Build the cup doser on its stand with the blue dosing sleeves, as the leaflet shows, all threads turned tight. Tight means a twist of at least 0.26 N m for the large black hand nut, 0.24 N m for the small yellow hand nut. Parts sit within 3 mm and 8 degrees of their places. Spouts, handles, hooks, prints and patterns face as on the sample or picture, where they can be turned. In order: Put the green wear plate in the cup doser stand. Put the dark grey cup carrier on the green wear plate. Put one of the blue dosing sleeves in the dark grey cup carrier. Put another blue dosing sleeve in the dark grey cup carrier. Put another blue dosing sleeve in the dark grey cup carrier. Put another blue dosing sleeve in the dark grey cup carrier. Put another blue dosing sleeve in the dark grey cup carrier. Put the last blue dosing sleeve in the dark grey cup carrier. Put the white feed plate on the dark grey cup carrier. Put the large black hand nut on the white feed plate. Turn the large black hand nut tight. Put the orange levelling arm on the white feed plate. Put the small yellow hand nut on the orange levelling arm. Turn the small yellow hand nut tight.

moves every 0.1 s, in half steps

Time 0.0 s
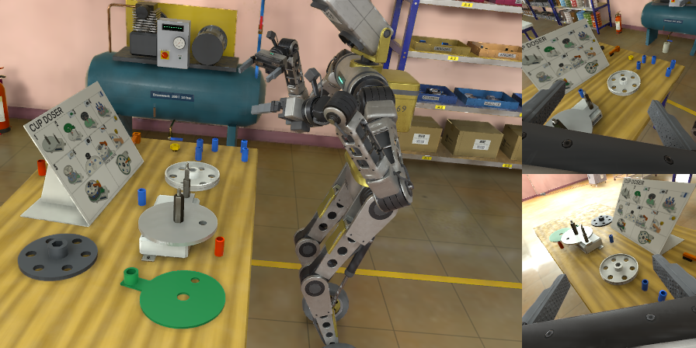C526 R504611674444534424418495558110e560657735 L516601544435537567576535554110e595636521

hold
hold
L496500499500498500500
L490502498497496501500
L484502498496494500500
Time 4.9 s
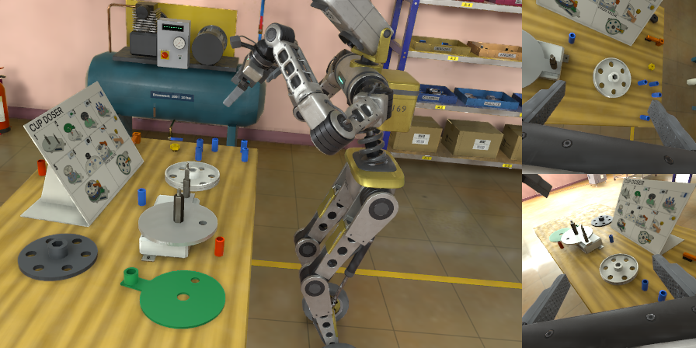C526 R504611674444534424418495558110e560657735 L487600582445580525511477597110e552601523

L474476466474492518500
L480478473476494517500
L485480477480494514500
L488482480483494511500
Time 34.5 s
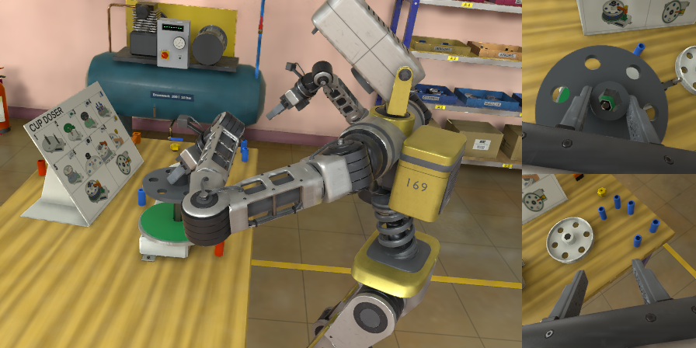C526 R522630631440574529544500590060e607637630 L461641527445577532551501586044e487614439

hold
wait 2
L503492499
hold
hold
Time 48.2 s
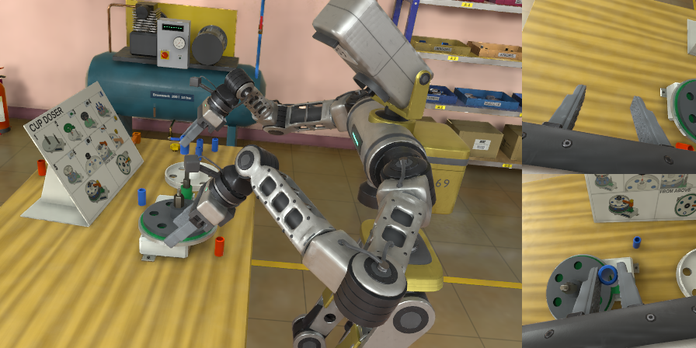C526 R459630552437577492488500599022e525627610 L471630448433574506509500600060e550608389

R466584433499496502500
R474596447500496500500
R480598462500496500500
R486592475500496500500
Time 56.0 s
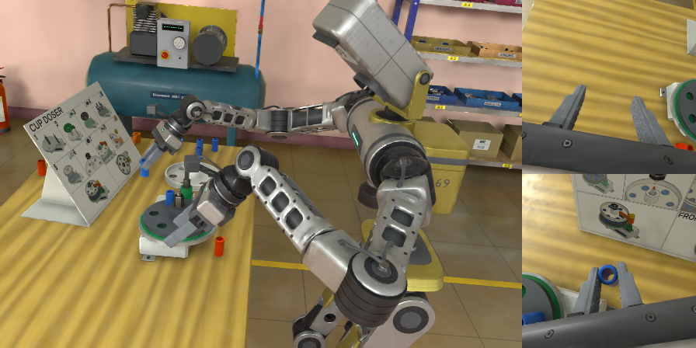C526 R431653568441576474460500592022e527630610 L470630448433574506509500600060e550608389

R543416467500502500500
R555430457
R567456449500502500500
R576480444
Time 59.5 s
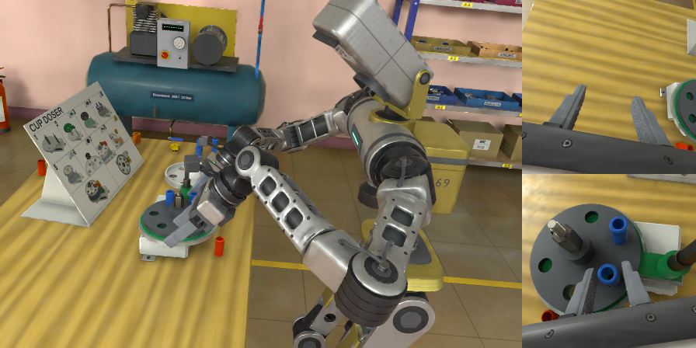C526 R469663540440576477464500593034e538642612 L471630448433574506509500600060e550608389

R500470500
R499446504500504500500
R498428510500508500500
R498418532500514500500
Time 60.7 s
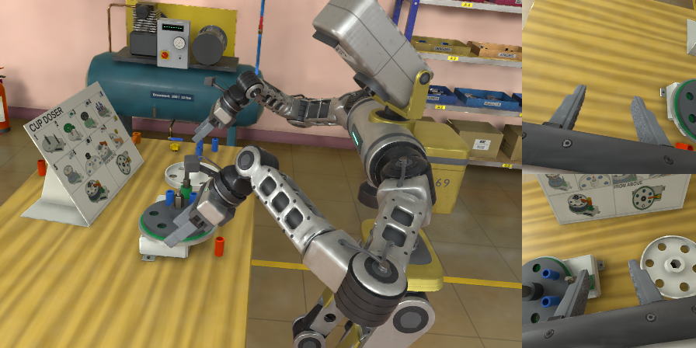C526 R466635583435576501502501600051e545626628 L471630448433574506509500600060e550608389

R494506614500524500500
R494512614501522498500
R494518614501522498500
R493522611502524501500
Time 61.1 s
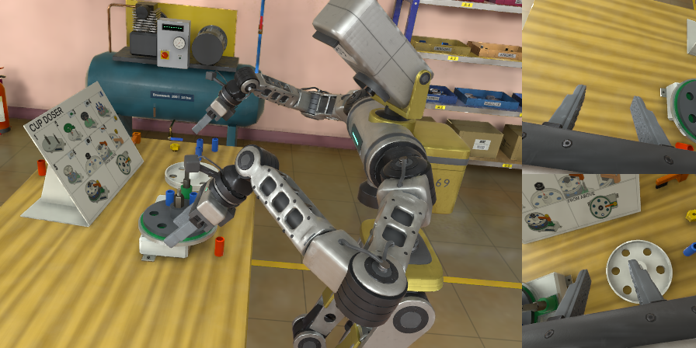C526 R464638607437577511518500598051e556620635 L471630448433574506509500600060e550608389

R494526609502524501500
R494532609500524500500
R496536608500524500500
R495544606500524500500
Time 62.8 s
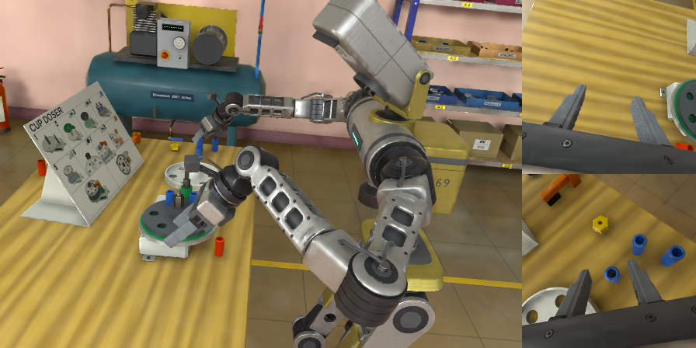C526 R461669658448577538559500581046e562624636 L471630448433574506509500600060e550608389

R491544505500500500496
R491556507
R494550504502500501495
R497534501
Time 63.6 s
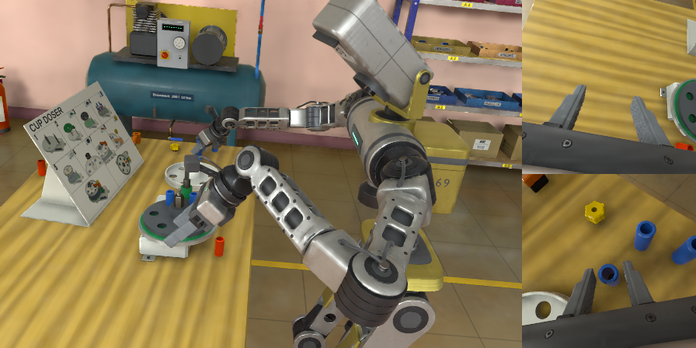C526 R459681659448577538559500581037e559630632 L471630448433574506509500600060e550608389

hold
R500500500500500500496
hold
R500500500500500500496
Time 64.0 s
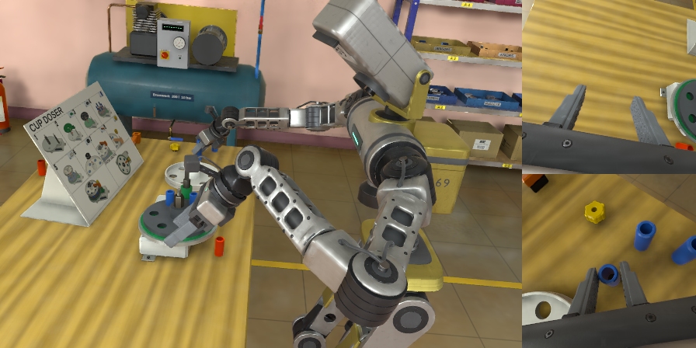C526 R459681659448577538559500581029e559630632 L471630448433574506509500600060e550608389

R500500500
R500500500500500500496
hold
R500500500500500500496
hold
R500500500500500500496
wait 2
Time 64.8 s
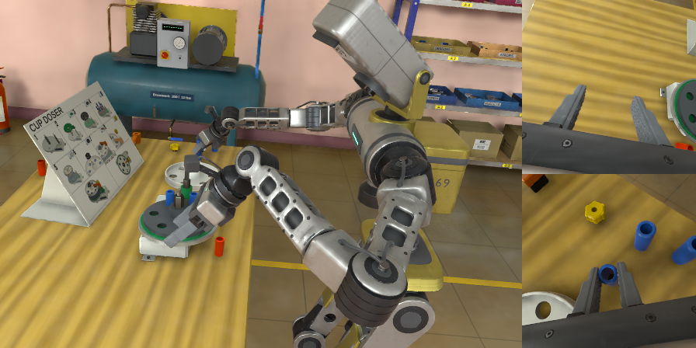C526 R459681659448577538559500581022e559630632 L471630448433574506509500600060e550608389

R500488500
R503474497500500500505
R512456481500498500500
R522446461500496500500
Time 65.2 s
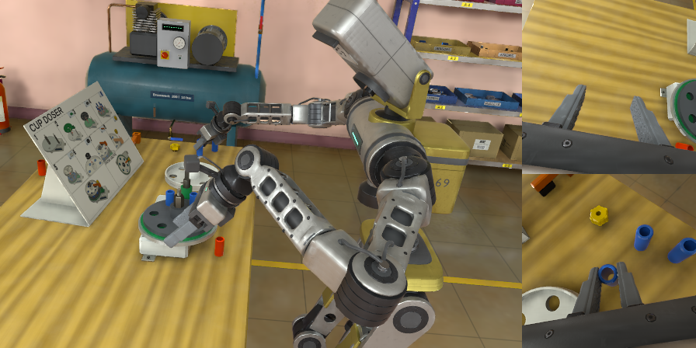C526 R461674656448576538558500581022e561628634 L470630448433574506509500600060e550608389

R524442439500496500500
R519444419500494500500
R510450407500494500500
R502456402498494499500
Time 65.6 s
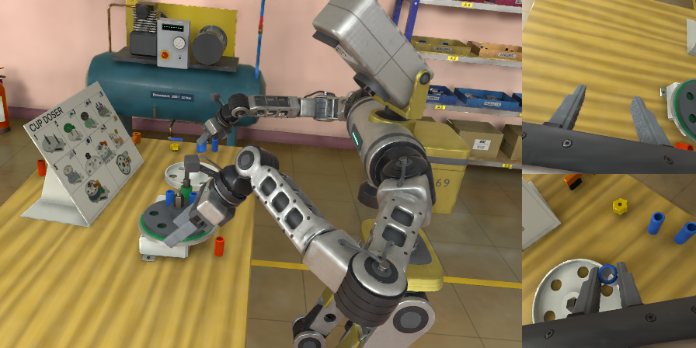C526 R465663639446576536555500584022e565622637 L471630448433574506509500600060e550608389

R495460397498494499500
R489464397500494500500
R482468397500494500500
R478470397500494500500
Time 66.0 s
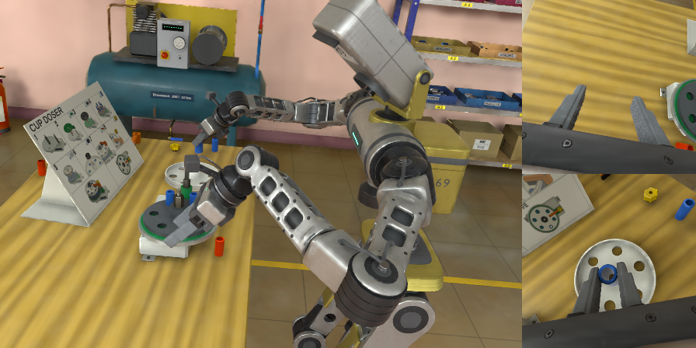C526 R463656620445576533552500586022e557628633 L471630448433574506509500600060e550608389

R476472396500494500500
R474474397500494500500
R472478397500494500500e428506455
R472480397500494500500e427484461
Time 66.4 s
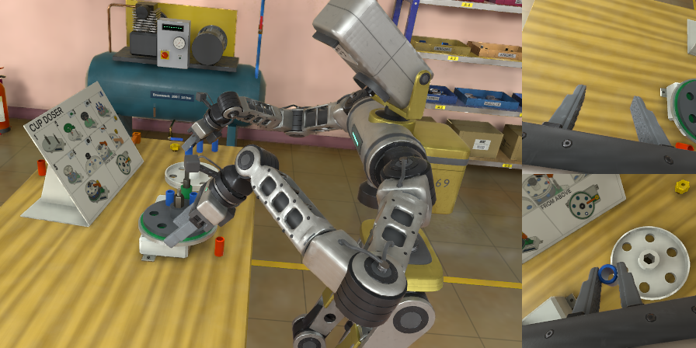C526 R457650595443576531547499588022e542632623 L471630448433574506509500600060e550608389

R472480397500494500500e428468463
R472482397498494499500e432462460
R474486395498494499500e434458455
R475488394500494500500e435454451
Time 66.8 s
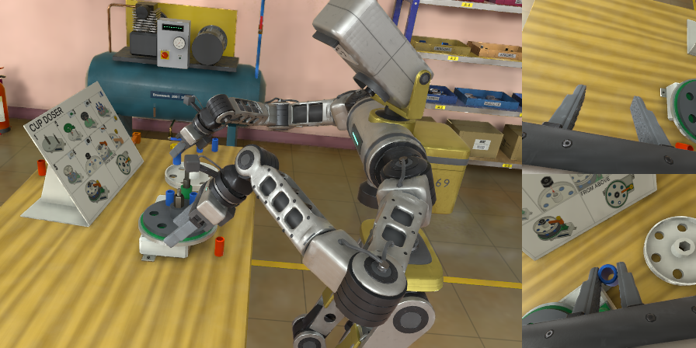C526 R451646573443577529544499590022e527625614 L471630448433574506509500600060e550608389

R477490394500494500500e438450446
R479492393500494500500e445460438
R482496392497492501500e450462431
R487502392498492499500e457472428
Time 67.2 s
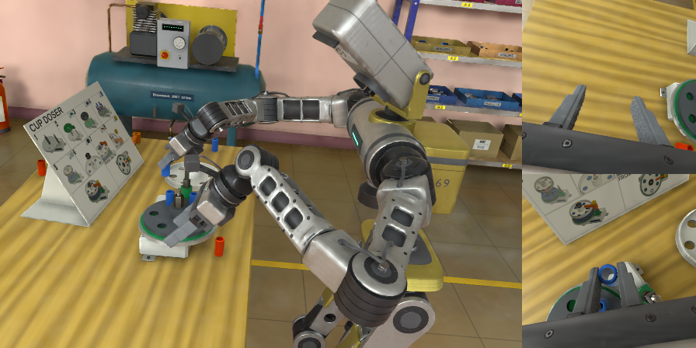C526 R448645553441577526540499592022e515615600 L470630448433574506509500600060e550608389

R493506392500494500500e463472425
R500512390500494500500e469486419
R507520395499492502500e477502420
R516530399500492500500e484502425
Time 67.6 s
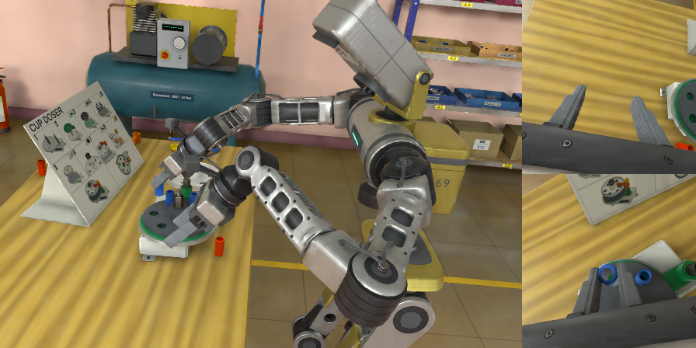C526 R448649527440576523535499594022e508612583 L471630448433574506509500600060e550608389

R521540414500494500500e489498435
R521544431500494500500e494504448
R517540455
R512528475498498499500
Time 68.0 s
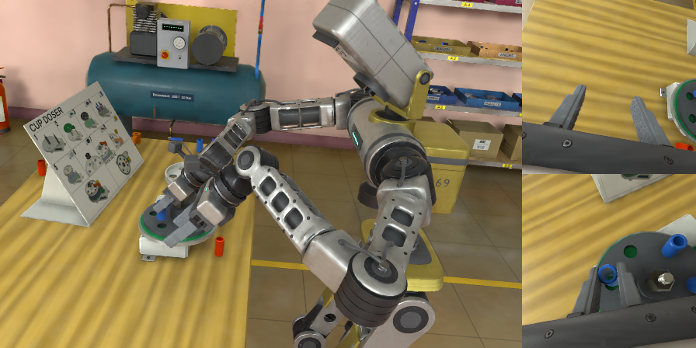C526 R452657514439576521532499595022e507613572 L471630448433574506509500600060e550608389

R504514489
hold
hold
hold
R502506501
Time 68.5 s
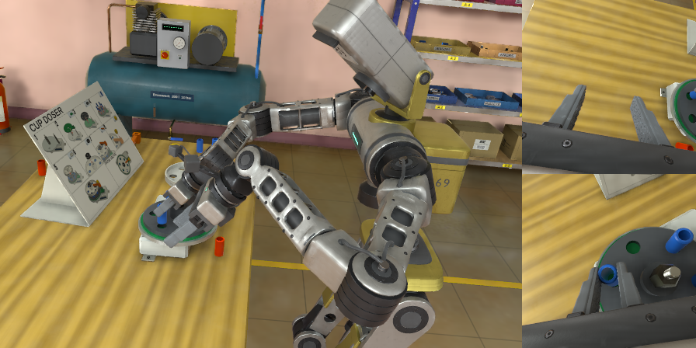C526 R453658513439577521532500595022e507615571 L471630448433574506509500600060e550608389

R502512501
R500518500
R499520502
R500520500
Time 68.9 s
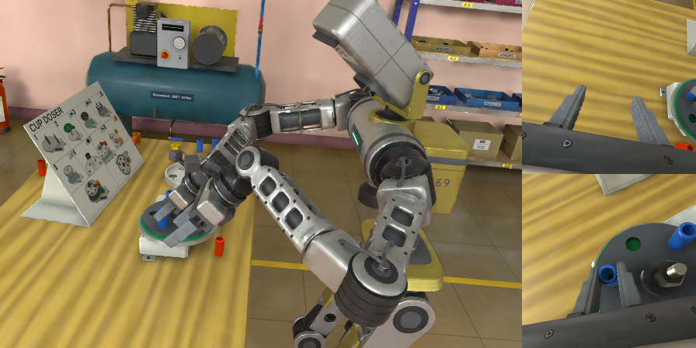C526 R453662513439577521532500595022e508616571 L471630448433574506509500600060e550608389

R500516500
R500510500
hold
hold
R500502500500500500513
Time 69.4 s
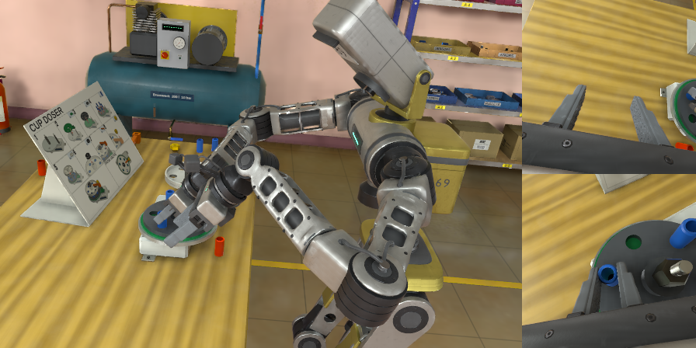C526 R453663513439577521532500595022e508617571 L471630448433574506509500600060e550608389

hold
hold
hold
hold
hold
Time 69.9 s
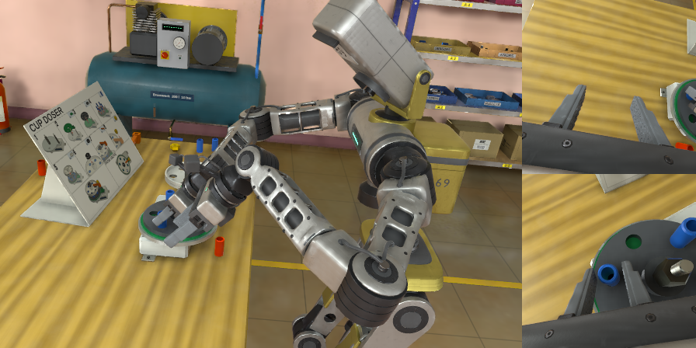C526 R453664513439577521532500595035e508617571 L471630448433574506509500600060e550608389

R500486500
R500472500
R500450504
R500432511500502500500
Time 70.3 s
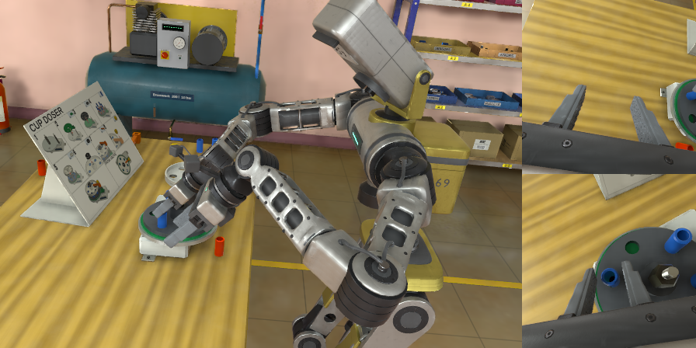C526 R453656514439576521532500595035e507615571 L470630448433574506509500600060e550608389

R500420532500506500500
R502422555500510500500e497442546
R504436579500510500500e504444568
R506450595500510500500
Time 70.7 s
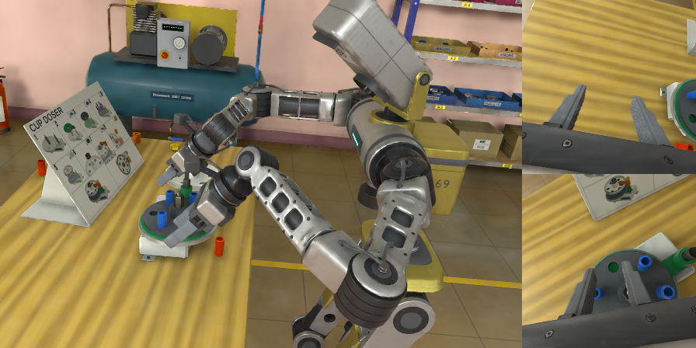C526 R453641527440576524538500593035e507604580 L471630448433574506509500600060e550608389

R505464603500510500500
R506472605500510500516
R505480607501510498500
R505486607501512498500
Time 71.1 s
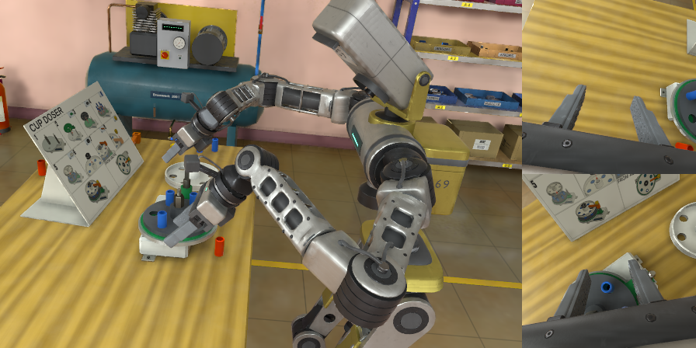C526 R454635550443577529545500589051e512601598 L471630448433574506509500600060e549609389

R505492609500512500500
R506494610500510500500
R506498610500510500500
R507502608502510501500
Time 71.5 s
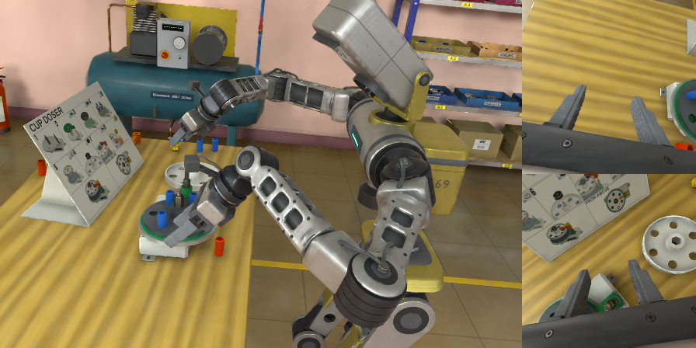C526 R455634573445577533551500586051e522601614 L471630448433574506509500600060e550609389

R505504607502510501500
R505506609500510500500e556494554
R506510610500512500500
R507512608500512500500
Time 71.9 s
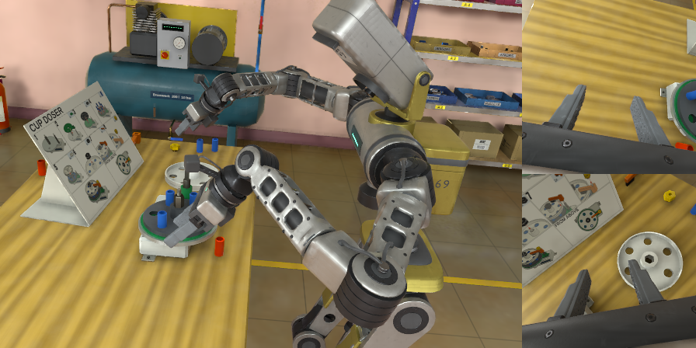C526 R456636596447576537558500581051e534601626 L471630448433574506509500600060e550608389

R505514607500510500500
R507516608500510500500
R507520608500510500500
R505522607500510500500
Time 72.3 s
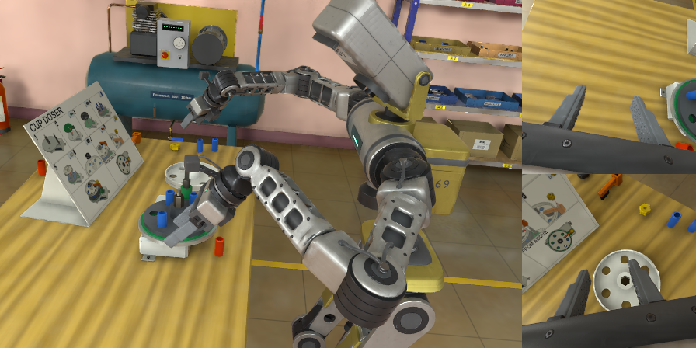C526 R457640619450577541564500577051e545602634 L471630448433574506509500600060e550608389

R506524605500510500500
R506526605500510500500e535494516
R507528604502510501500e530498512
R507532604502510501500e522502509
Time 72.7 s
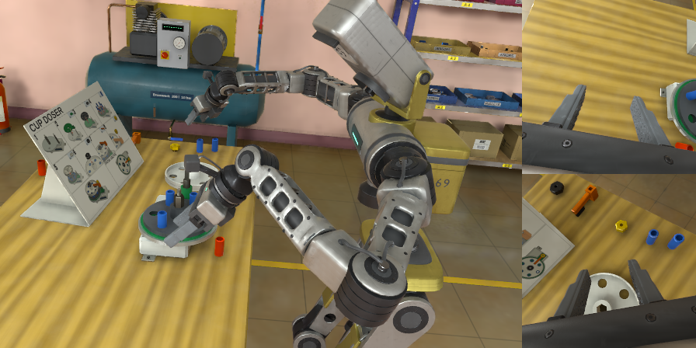C526 R458646642454576545569500572051e553602637 L471630448433574506509500600060e550608389

R507540602500510500500
R506542599500510500500
R506548595500510500500
R506554590500510500500
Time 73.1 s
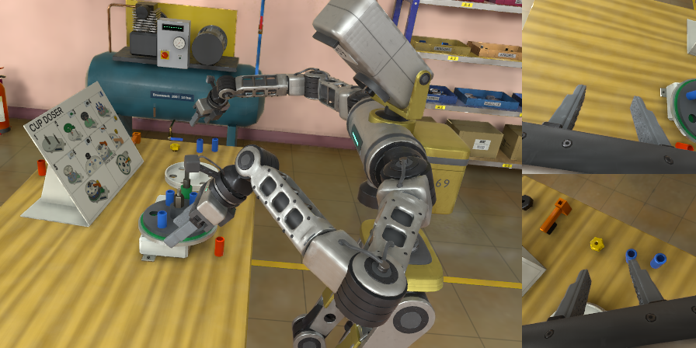C526 R459654660457577547574500567051e555604638 L471630448433574506509500600060e550608389

R506560578500510500500
R506560562502508501500
R502548539502506501500
R500532522
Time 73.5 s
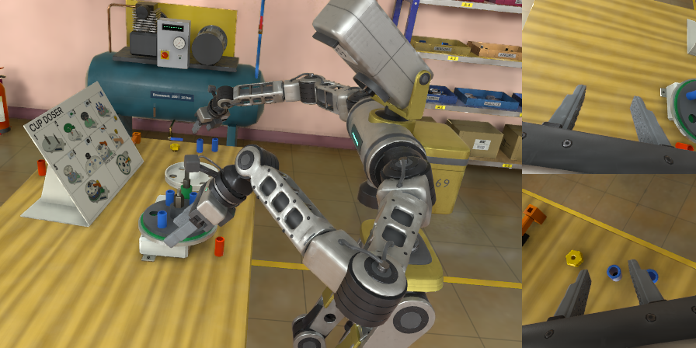C526 R460667675460576550578500562051e552608637 L471630448433574506509500600060e550608389

R501516509500502500500
hold
hold
hold
R497510503500500500495
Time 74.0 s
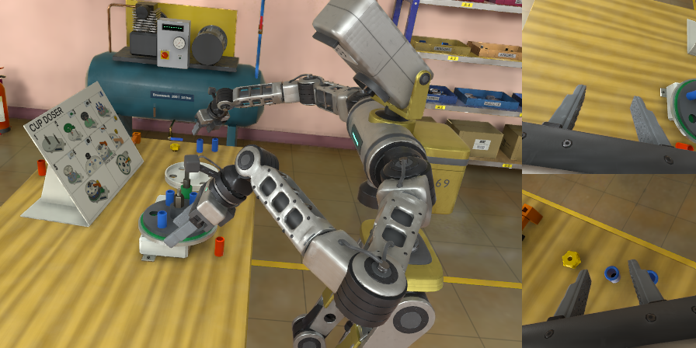C526 R460668675460576551578500562051e551609636 L471630448433574506509500600060e550608389

R495524507
R494544509500500500496
R493556508
R494550504500500500496
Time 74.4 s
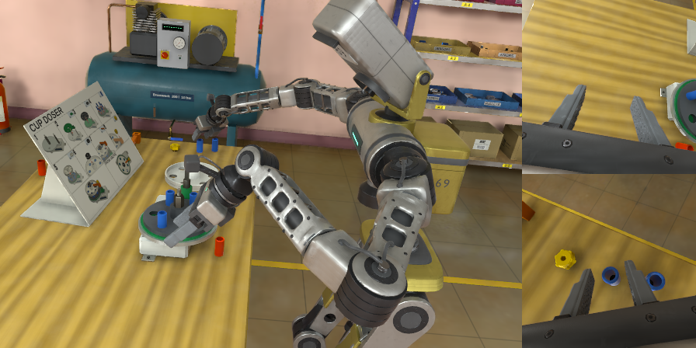C526 R459676677460576551578500562042e548612634 L471630448433574506509500600060e550608389

R497534501
R502516501
hold
hold
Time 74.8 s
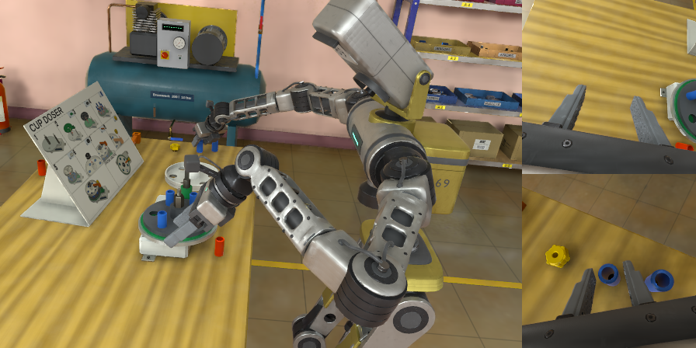C526 R459681677460576551578500562038e547614633 L471630448433574506509500600060e550608389

R500500500500500500496
hold
R500500500500500500496
hold
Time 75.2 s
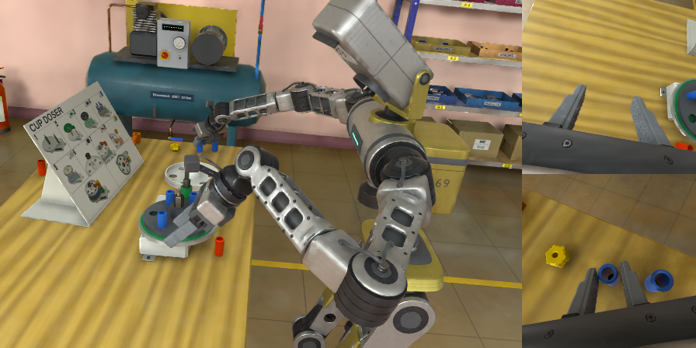C526 R459681677460576551578500562030e547614633 L471630448433574506509500600060e550608389

R500500500500500500496
hold
R499500502500500500496
hold
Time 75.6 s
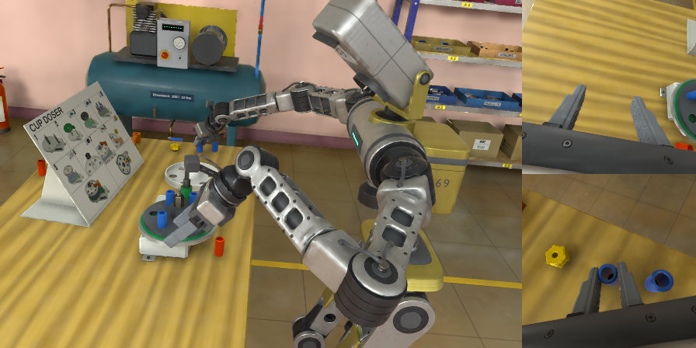C526 R459681677460576551578500562023e546614633 L471630448433574506509500600060e550608389

R500500500500500500496
hold
R500500500500500500496
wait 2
R499488497
R495476491500498500500
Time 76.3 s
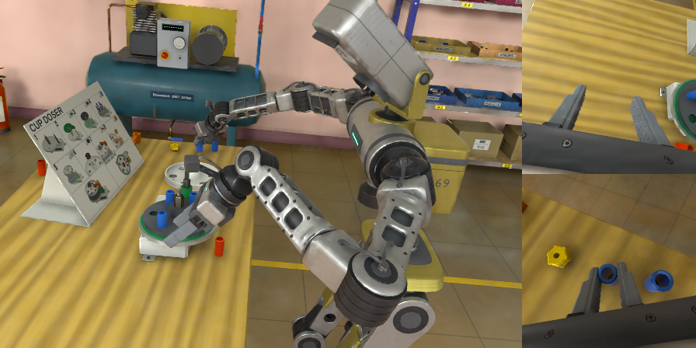C526 R459679677460576551578500562022e547614633 L470630448433574506509500600060e550608389

R484470474500494500500
R472472450500488500500
R465472424500484500500
R462468404500480500500e494484500
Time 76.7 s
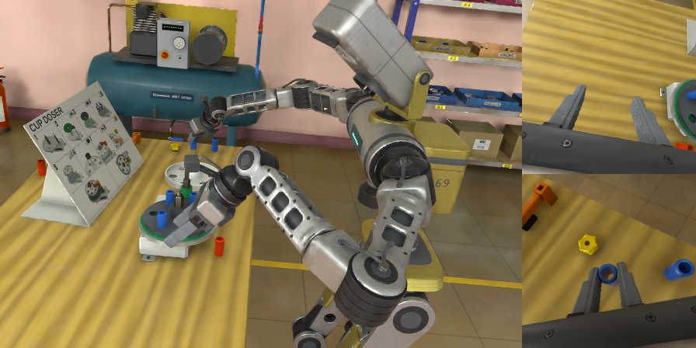C526 R454674667456576547573500568022e547612633 L470630448433574506509500600060e550608389

R467468393500480500500e492484499
R474468391500480500500
R480470391498480499500
R483468390498480499500
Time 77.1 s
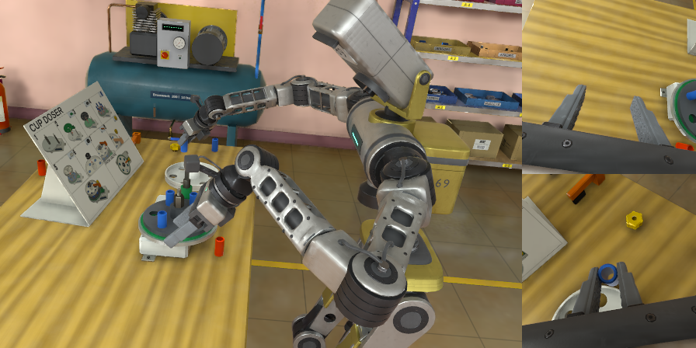C526 R448666641449577539561500579022e545609633 L471630448433574506509500600060e550608389

R485468389500482500500
R488466388500482500500
R492466389500482500500
R494466390500484500500e474490485
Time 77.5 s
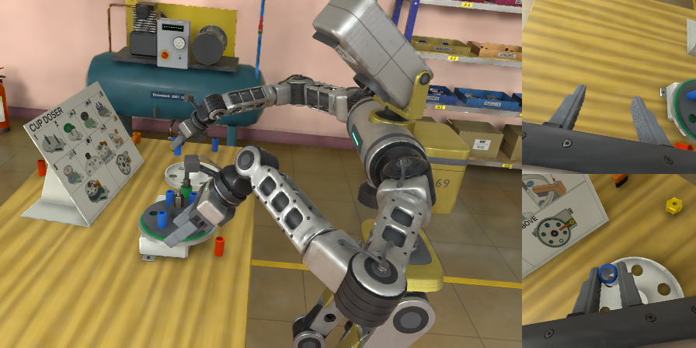C526 R446659617444576533550500587022e542609631 L471630448433574506509500600060e550608389

R495468391500484500500e469490481
R498468390500484500500e466492478
R502466389498484499500e465496475
R504466390498486499500e462490472
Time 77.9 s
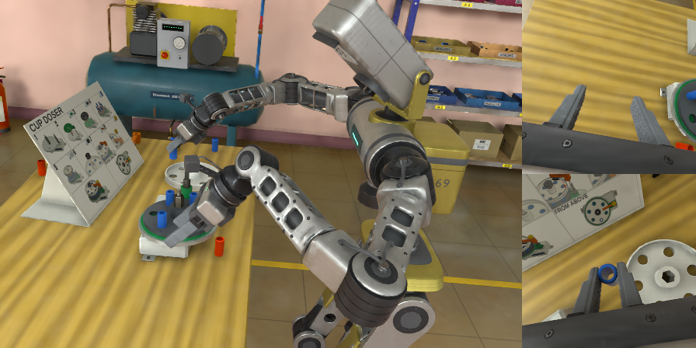C526 R446652594441577526540500592022e535607627 L471630448433574506509500600060e550608389

R506466391500486500500
R506466391500486500500
R509466390500486500500
R513468391500488500500
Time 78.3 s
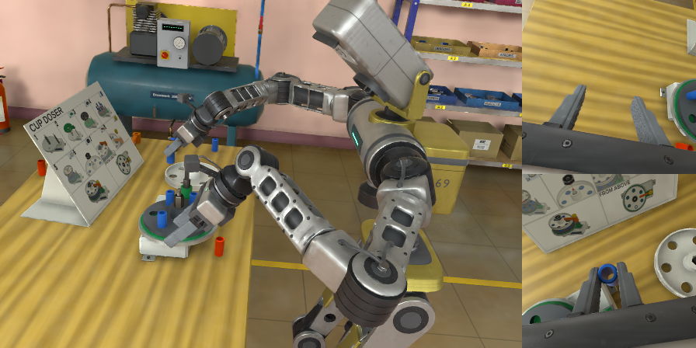C526 R448644570439576520530499595022e526605619 L471630448433574506509500600060e550608389

R515470390500488500500
R515470390500488500500
R520470390500488500500e456484438
R523474391500490500500e459482435
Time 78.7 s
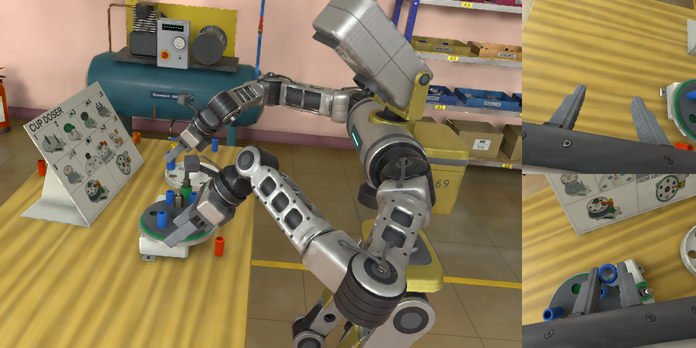C526 R452639550437576515523499597022e516603607 L471630448433574506509500600060e550608389

R527478392498490499500
R530482391498490499500
R535494393500490500505
R541510400499492502500
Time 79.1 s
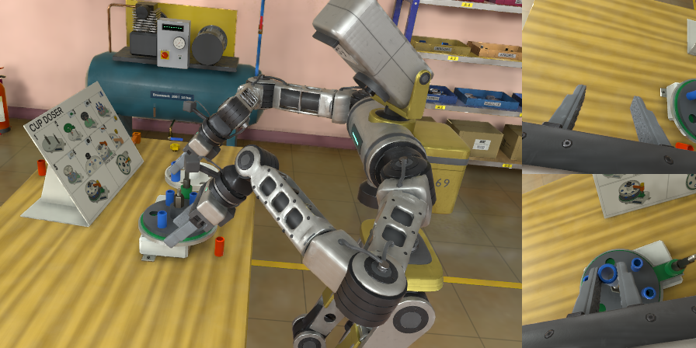C526 R460635524436576510515500599022e509601591 L471630448433574506509500600060e550608389

R542540420499492502500
R540566441500492500500
R531584465500494500500
R522586483500494500500
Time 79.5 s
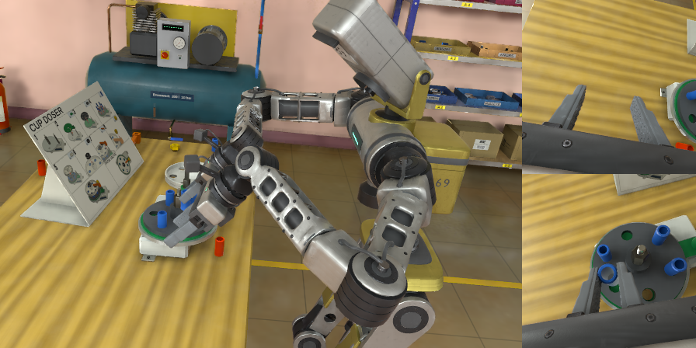C526 R467650513435576507511500599022e507608582 L471630448433574506509500600060e550608389

R513568494
R505544498
R503520499
hold
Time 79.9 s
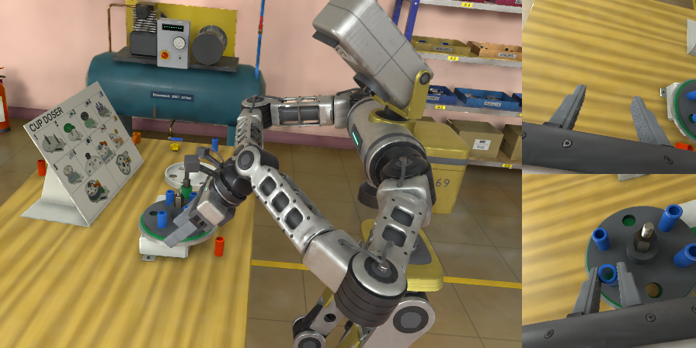C526 R469658513435576506509500600022e508613581 L471630448433574506509500600060e550608389

R500500500
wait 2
R500506500
R500512500
R500518500
